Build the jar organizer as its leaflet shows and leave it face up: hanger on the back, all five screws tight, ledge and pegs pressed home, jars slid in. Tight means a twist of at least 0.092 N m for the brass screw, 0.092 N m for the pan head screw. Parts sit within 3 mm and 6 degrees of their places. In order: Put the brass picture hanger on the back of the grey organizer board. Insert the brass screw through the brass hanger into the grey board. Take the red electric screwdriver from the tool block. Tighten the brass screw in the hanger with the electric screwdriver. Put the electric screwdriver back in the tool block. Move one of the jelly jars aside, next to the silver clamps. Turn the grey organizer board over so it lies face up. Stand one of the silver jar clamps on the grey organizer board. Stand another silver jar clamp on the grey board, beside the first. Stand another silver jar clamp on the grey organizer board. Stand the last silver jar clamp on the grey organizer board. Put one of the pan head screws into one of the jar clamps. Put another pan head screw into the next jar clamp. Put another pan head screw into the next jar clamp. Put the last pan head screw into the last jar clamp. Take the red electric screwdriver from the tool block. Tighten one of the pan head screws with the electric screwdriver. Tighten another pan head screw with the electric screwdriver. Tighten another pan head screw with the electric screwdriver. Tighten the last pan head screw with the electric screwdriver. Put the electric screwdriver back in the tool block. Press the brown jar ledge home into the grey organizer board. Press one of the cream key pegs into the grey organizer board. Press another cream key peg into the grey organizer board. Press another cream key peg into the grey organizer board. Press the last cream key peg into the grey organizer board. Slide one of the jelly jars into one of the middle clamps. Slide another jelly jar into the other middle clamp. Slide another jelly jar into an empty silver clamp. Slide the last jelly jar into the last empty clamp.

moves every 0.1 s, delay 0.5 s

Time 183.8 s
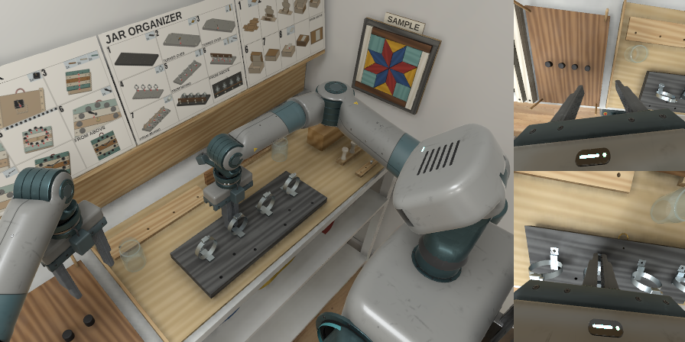C543 R482711420500600500571500570008e552641468 L414679358500600500550500586077e416631276

R503476501
R507466506
R514463514
R524466526
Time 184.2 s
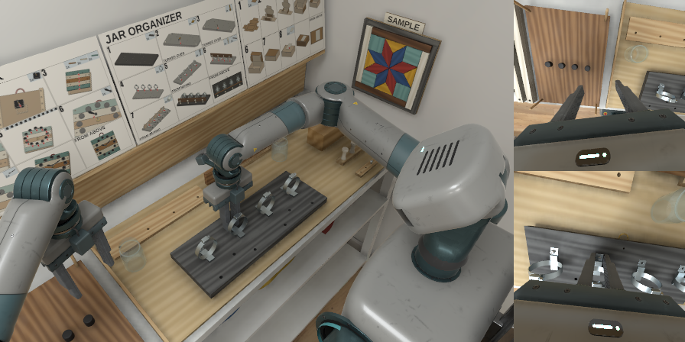C543 R482711420500600500571500570020e552641468 L414679358500600500550500586077e416631276

R533470536
R540473542499500499500
R541474544
R541474544e548490514
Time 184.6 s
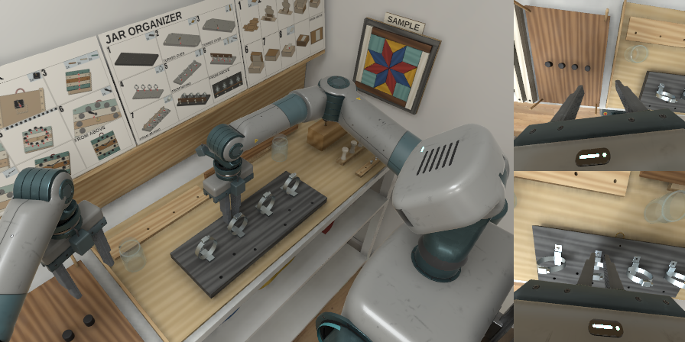C543 R483703421500600500571500570020e553637469 L414679358500600500550500586077e416631276

R542476543e550489512
R544478543500500499500
R547482542
R550487540
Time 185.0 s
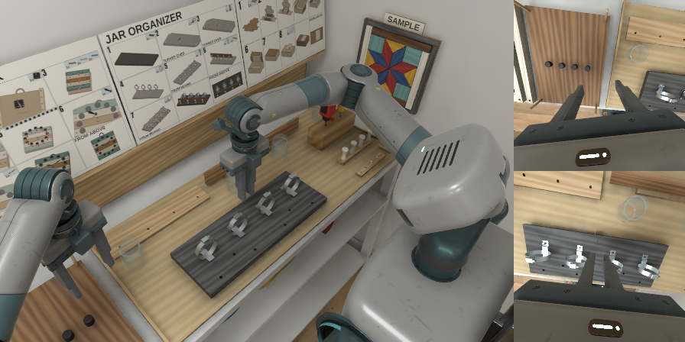C543 R494692434500600499571501570020e566632475 L414679359500600500550500586077e416631276

R552492538500500499500
R555498535
R556503532e556506499
R557508529
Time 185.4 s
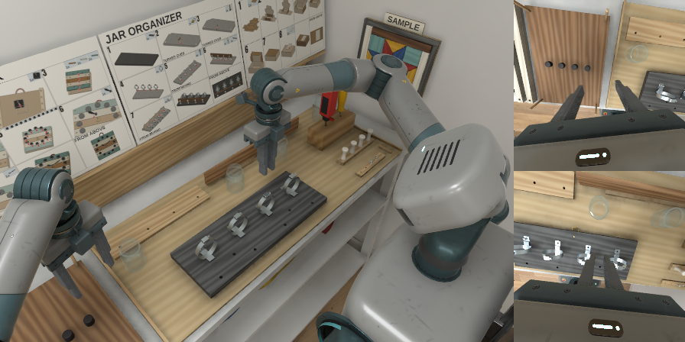C543 R509684450500600499571501570020e586628480 L414679358500600500550500586077e416630275

R558512526
R558517524
R558519522
R558520521501500500500
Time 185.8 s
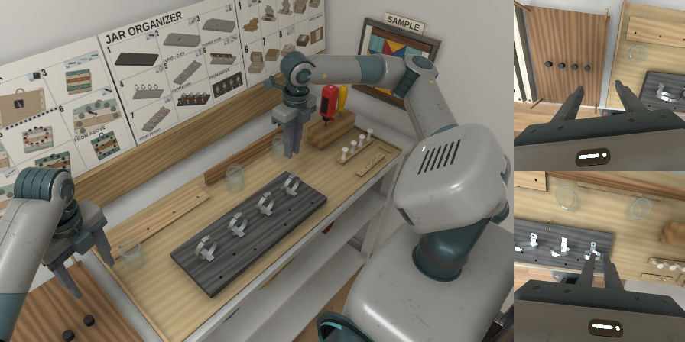C543 R528681465501600498571501570020e606629482 L414679359500600500550500586077e416631275

R558520520
R558520520
R557520520
R557520520
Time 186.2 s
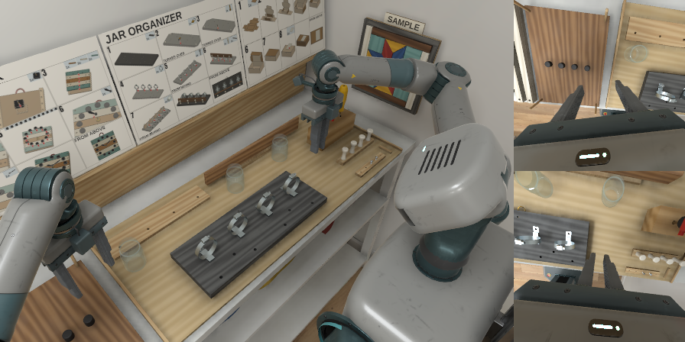C543 R546685474501600499571500570020e629633480 L414679359500600500550500586077e416631275

R557520520501500500500
R557520520
R553520518
R538521513
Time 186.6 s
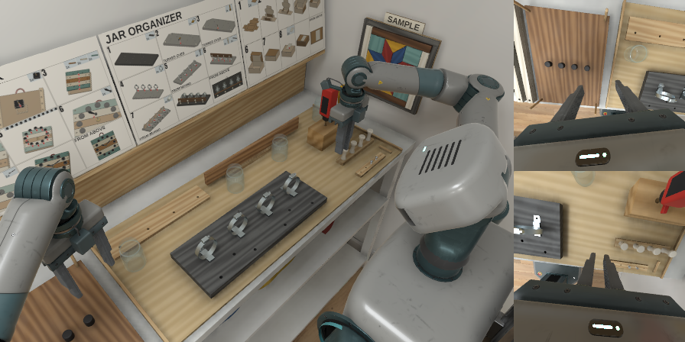C543 R569694483500600499571500570020e650639474 L414679359500600500550500586077e416631276

R522520507
R509514503
hold
hold
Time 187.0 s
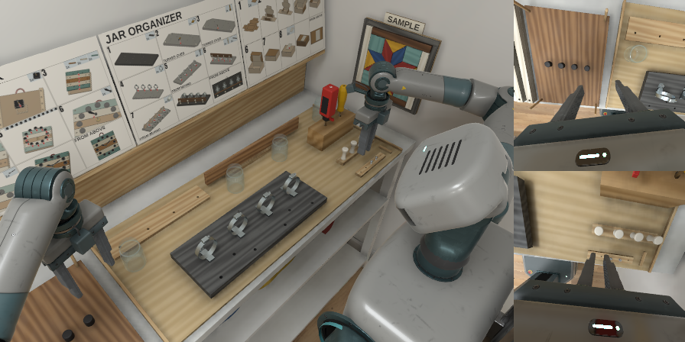C543 R590702491500600500571500571020e668643464 L414679359500600500550500586077e416631276

hold
hold
hold
R499498498
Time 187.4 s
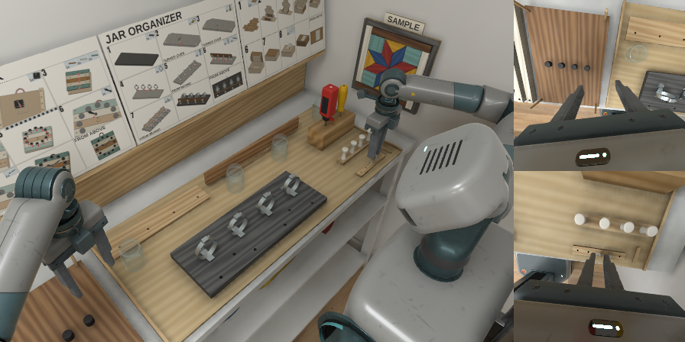C543 R597708494500600500571500571020e675644459 L414679359500600500550500586077e416631276

hold
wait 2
R500501499
R500508499
R500516499
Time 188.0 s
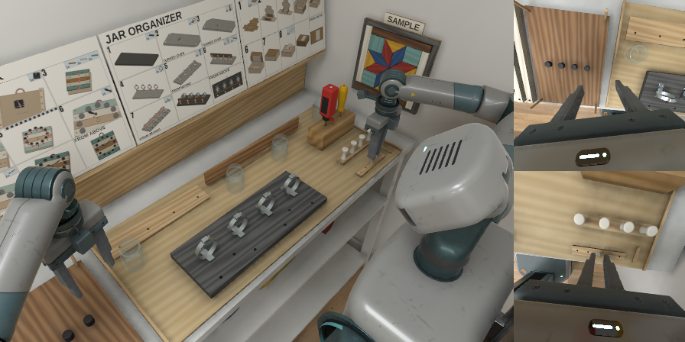C543 R597708494500600500571500570020e675644459 L414679359500600500550500586077e416631276

R501519498
R500517498
R501510498
R500504499
hold
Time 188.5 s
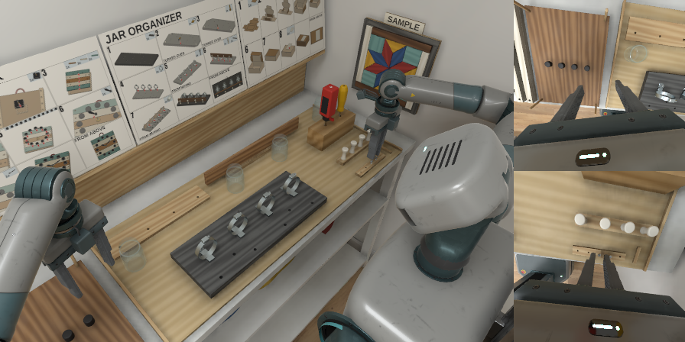C543 R597709493500600500571500570020e675644459 L414679359500600500550500586077e416631276

hold
R500499499500500500480
hold
hold
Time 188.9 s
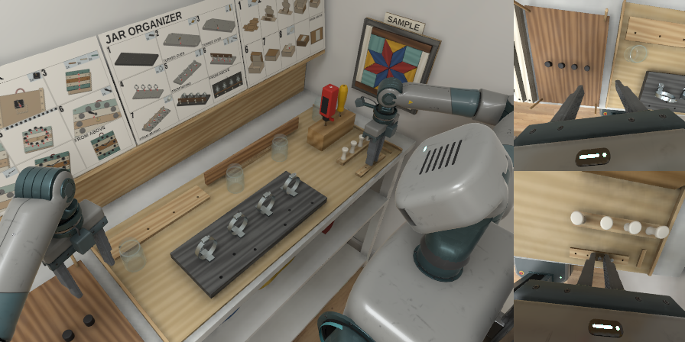C543 R597716493500600500571500570020e675645459 L414679359500600500550500586077e416631276

hold
hold
hold
hold
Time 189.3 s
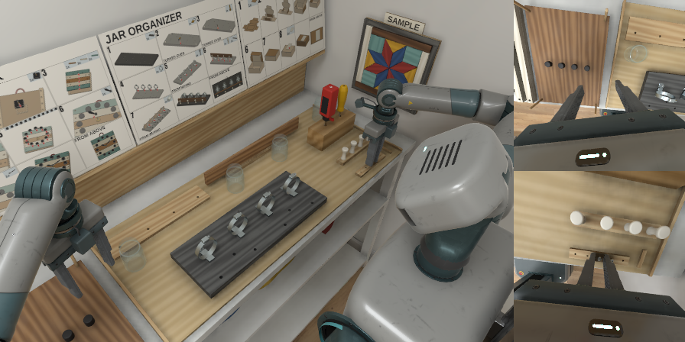C543 R597716493500600500571500570018e675645459 L414679359500600500550500586077e416631276

R501493499
R501486499
R500477499
R497471498
R482470492
R466474486500500500500
R452478481e465493526 Le500500502
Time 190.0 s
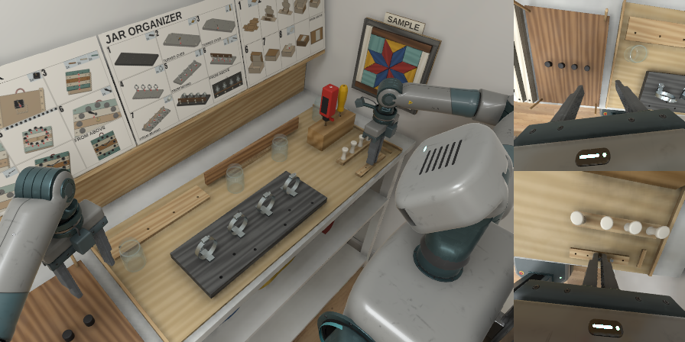C543 R597715493500600500571500570008e675645459 L414679359500600500550500586077e416631276

R446481478
R445481477
R446483477
R446483477
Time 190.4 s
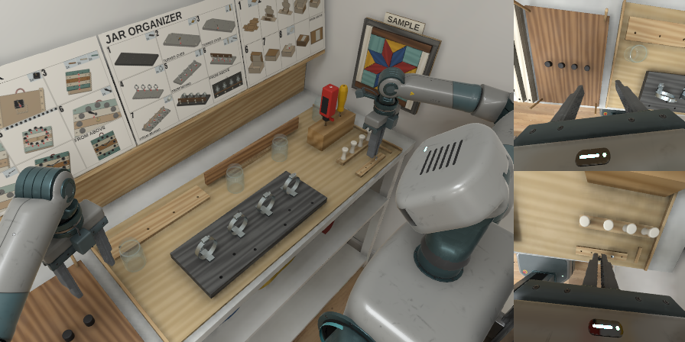C543 R594705492500600500571500570008e674644460 L414679359500600500550500586077e416631276

R446483477
R445483477e445488521
R445483477e443485518
R445483477e442485515
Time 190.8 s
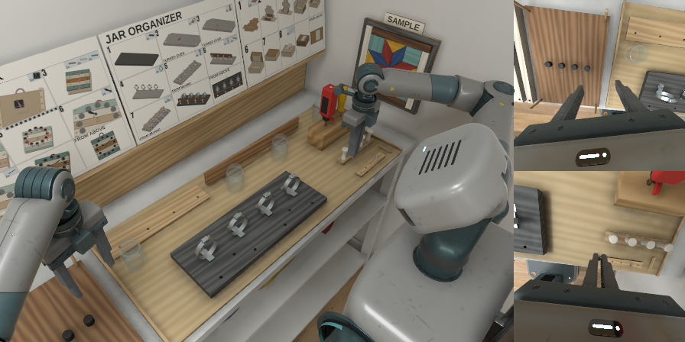C543 R575699484500600500571499570008e660641469 L414679359500600500550500586077e416631276

R445483477
R445483477
R446484477
R447488475
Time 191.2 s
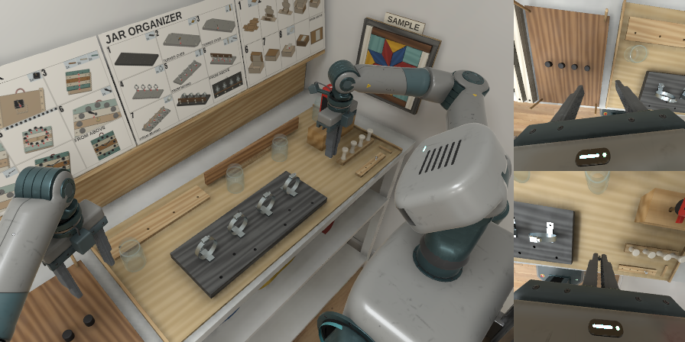C543 R555693476501600500571499570008e641638477 L414679359500600500550500586077e416630276

R448493472
R451504467
R455514464e446501496
R461524461
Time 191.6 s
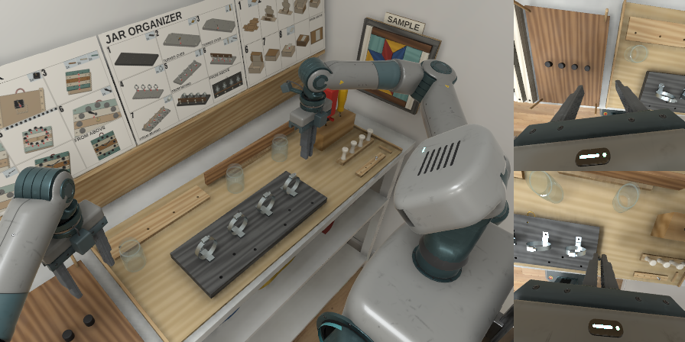C543 R535687468501600500571500570008e620633482 L414679359500600500550500586077e416631276

R467530461
R474534464
R479534470
R487531480
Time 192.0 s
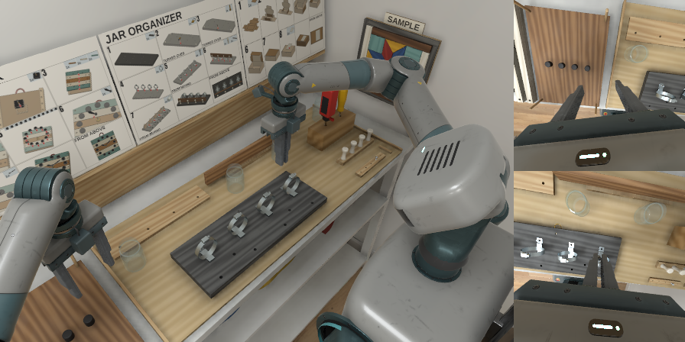C543 R516686457501600500571499570008e598630482 L414679359500600500550500586077e416631276

R494526490
R499516497
hold
hold
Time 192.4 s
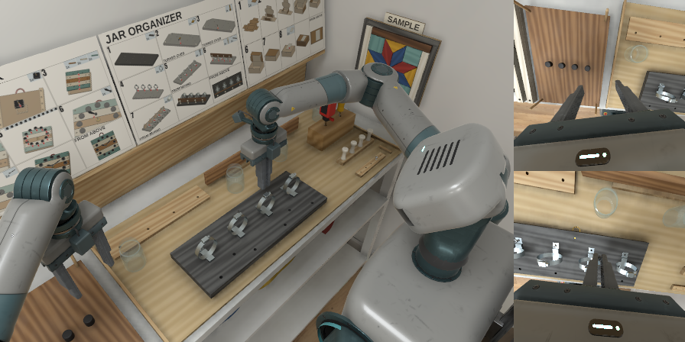C543 R504697443501600500571499570008e582634480 L414679358500600500550500586077e416630275

hold
hold
hold
R502499501
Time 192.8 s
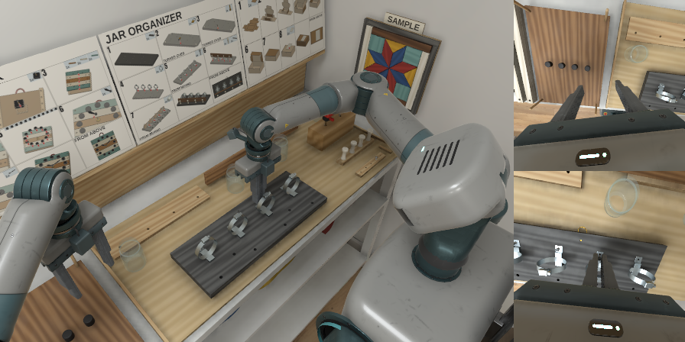C543 R501706439500600500571500570008e576640479 L414679359500600500550500586077e416630275

R503500501
hold
hold
R501499500
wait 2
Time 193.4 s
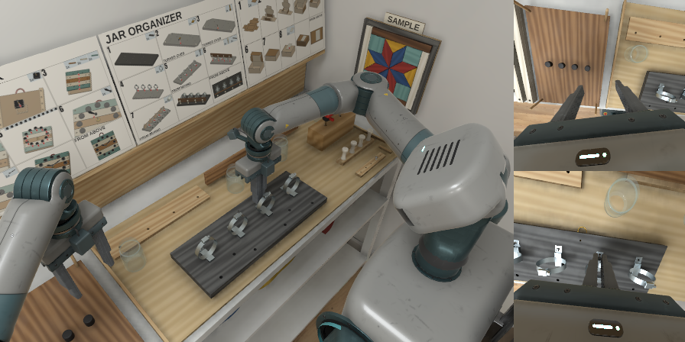C543 R501706440500600500571500570008e577640479 L414679358500600500550500586077e416630275

R501500500
R501503500
R500505500
R500506499
R500506499
R501506499
R501506500
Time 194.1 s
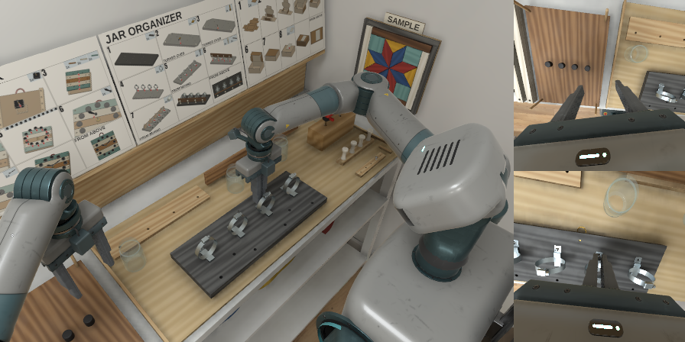C543 R502706440500600500571500570008e577640479 L414679358500600500550500586077e416630275

R501506500
R501506500
hold
hold
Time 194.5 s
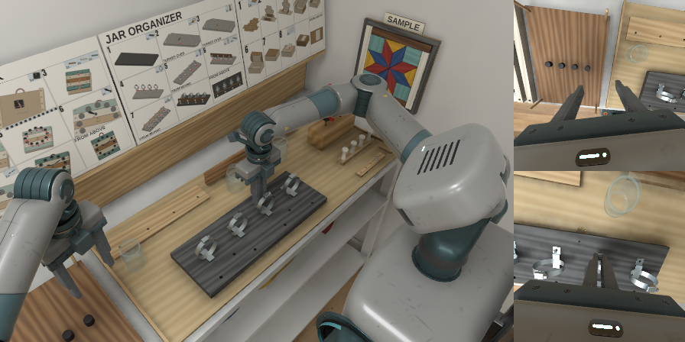C543 R501709440500600500571500570008e577641479 L414679359500600500550500586077e416630275

hold
hold
R502500500500500500514
R502500500500500500512
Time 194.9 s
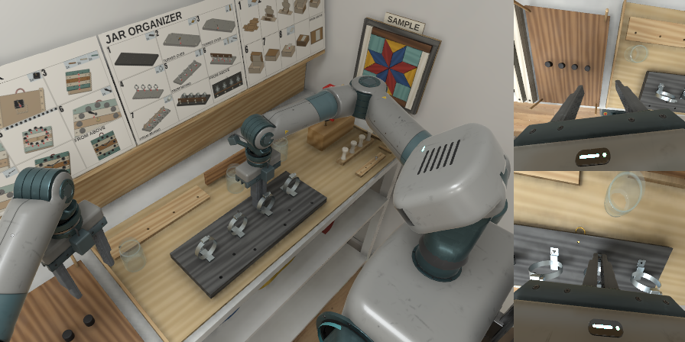C543 R501711440500600500571500570008e577643479 L414679359500600500550500586077e416630275

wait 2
R501498500
R501489500
R501479501e501485500
R503473508502500502500e506483501
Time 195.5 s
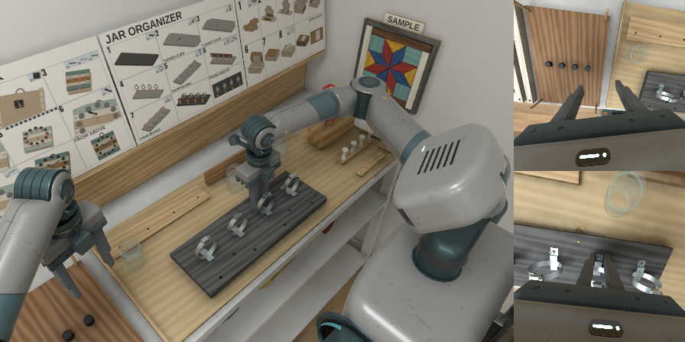C543 R501711440500600500571500570022e577643479 L414679358500600500550500586077e416630275

R507475518505500505500e516484503
R513488534509500509500
R519502547512500512500
R530506552512500511500
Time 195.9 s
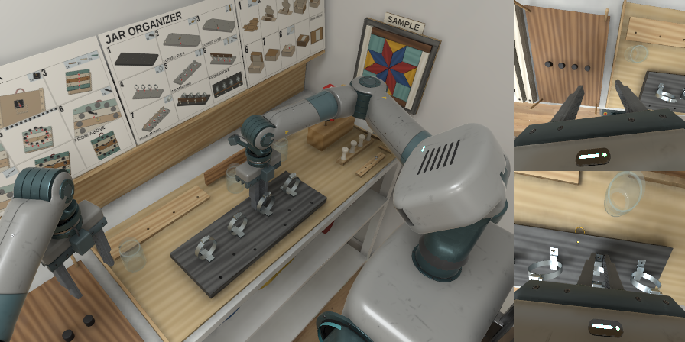C543 R501710440500600500571500570020e577643479 L414679359500600500550500586077e416630275

R539502549510500509500
R547493541506500506500
R553486533
R556482527
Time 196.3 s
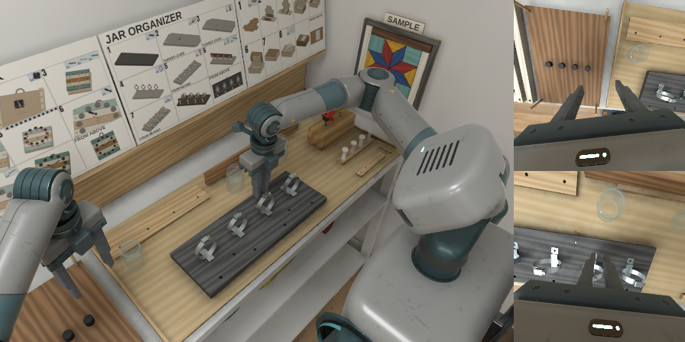C543 R503702446495600506571500570020e583637480 L414679358500600500550500586077e416630275

R558482525500500499500e564495491
R558485525e560494487
R559488524499500498500
R560493523497500497500
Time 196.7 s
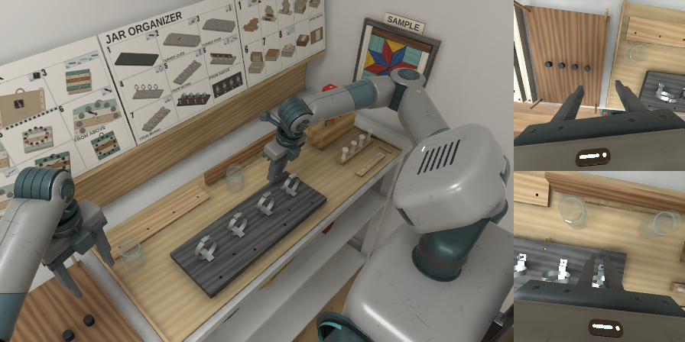C543 R515704464483597518571500570020e606639483 L414679359500600500550500586077e416631275

R561496523497500496500
R561501522496500496500
R562506521496501495500
R562509520495501494500
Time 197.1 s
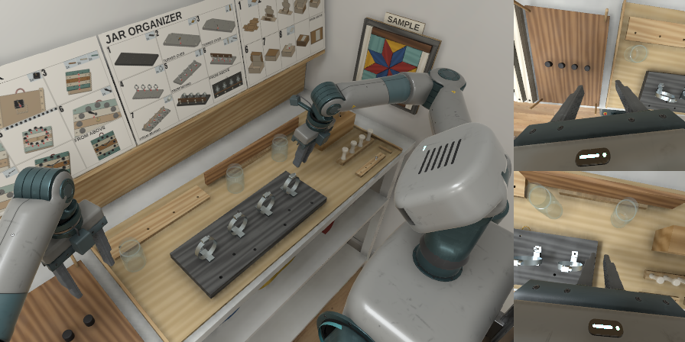C543 R535697474482597518571500571020e631638480 L414679359500600500550500586077e416630275

R562510519494500494500
R561511519494500494500
R561511519495500494500
R561512519495501494500
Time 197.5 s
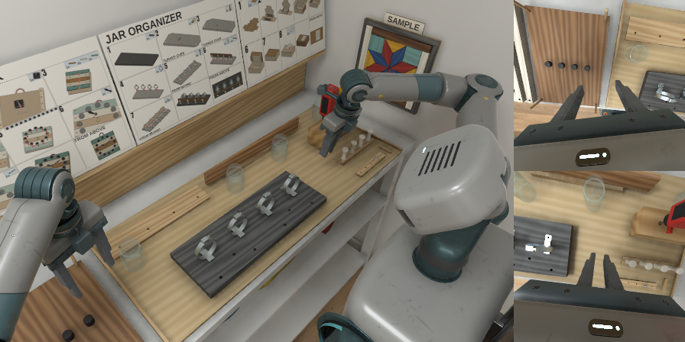C543 R557696483485598514571500571020e652639473 L414679359500600500550500586077e416631276

R559512518495501494500
R544515514496500495500
R527517508
R512513503
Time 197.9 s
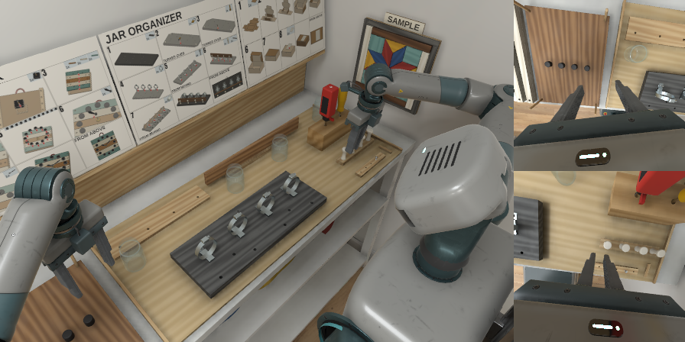C543 R579700491492599507571501571020e667642465 L414679359500600500550500586077e416631276

hold
hold
hold
hold
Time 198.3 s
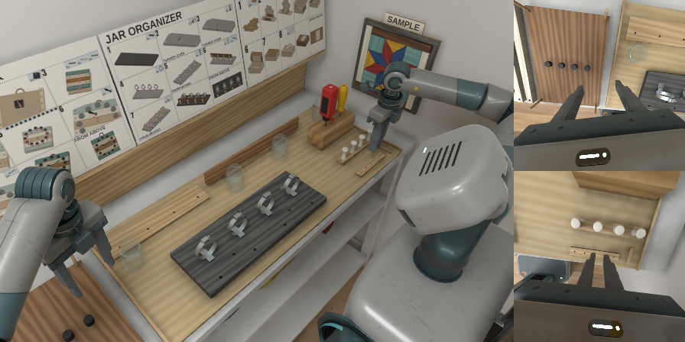C543 R600705498498600501571501570020e676644458 L414679359500600500550500586077e416631276

hold
hold
R499499498
hold
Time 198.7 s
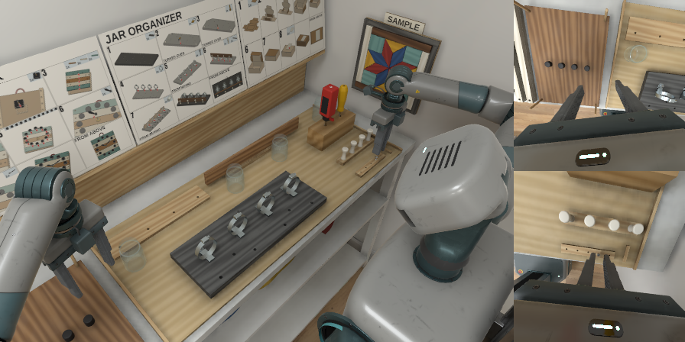C543 R603708499500600500571500571020e677644457 L414679359500600500550500586077e416631276

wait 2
R500507499
R500516499
R501520499
R501517499
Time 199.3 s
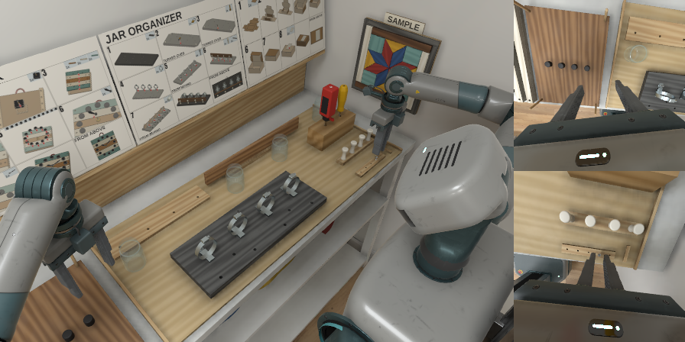C543 R602708499500600500571500571020e677644457 L414679359500600500550500586077e416631276

R501510499500500500500
hold
R500500499
hold
R500498499500500500480
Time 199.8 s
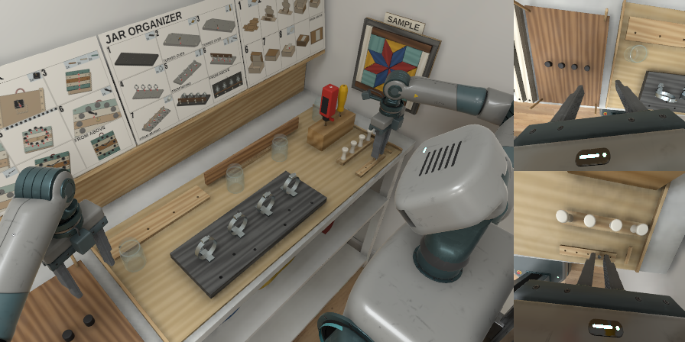C543 R602713499500600500571500571020e677645457 L414679359500600500550500586077e416631276

hold
R500499499
hold
hold
